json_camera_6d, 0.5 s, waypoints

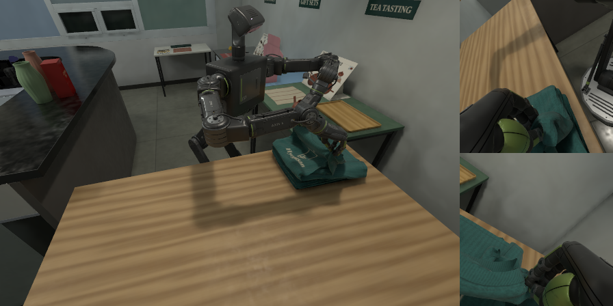R 395 -15 800, 24 75 62, 97 -23 -10, 0, tips 15 47 121, 24 53 126, 3 54 126, -12 47 122, -28 49 110. L 341 -149 970, 18 72 67, 88 -43 22, 0, tips 17 -50 122, 20 -67 125, 4 -59 127, -12 -59 122, -28 -61 110. Base. Camera 1488, -3 -78 -63
{"right": {"position": [0.395, -0.015, 0.800], "rotation": [-0.067, -0.625, 0.778, 0.969, -0.226, -0.098], "gripper": 0.000, "thumb": [0.015, 0.047, 0.121], "index": [0.024, 0.053, 0.126], "middle": [0.003, 0.054, 0.126], "ring": [-0.012, 0.047, 0.122], "little": [-0.028, 0.049, 0.110]}, "left": {"position": [0.341, -0.149, 0.970], "rotation": [-0.447, -0.546, 0.709, 0.875, -0.431, 0.221], "gripper": 0.000, "thumb": [0.017, -0.050, 0.122], "index": [0.020, -0.067, 0.125], "middle": [0.004, -0.059, 0.127], "ring": [-0.012, -0.059, 0.122], "little": [-0.028, -0.061, 0.110]}, "base": [0.000, 0.000, 0.000]}

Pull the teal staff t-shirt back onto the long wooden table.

{"right": {"position": [0.392, -0.015, 0.799], "rotation": [-0.067, -0.625, 0.778, 0.969, -0.228, -0.099], "gripper": 0.000, "thumb": [0.019, 0.071, 0.108], "index": [0.020, 0.035, 0.117], "middle": [0.004, 0.043, 0.121], "ring": [-0.012, 0.048, 0.122], "little": [-0.028, 0.049, 0.110]}, "left": {"position": [0.338, -0.150, 0.970], "rotation": [-0.447, -0.545, 0.709, 0.875, -0.432, 0.219], "gripper": 0.000, "thumb": [0.020, -0.076, 0.107], "index": [0.020, -0.054, 0.120], "middle": [0.005, -0.046, 0.121], "ring": [-0.012, -0.059, 0.122], "little": [-0.028, -0.061, 0.110]}, "base": [-0.053, -0.079, 0.000]}
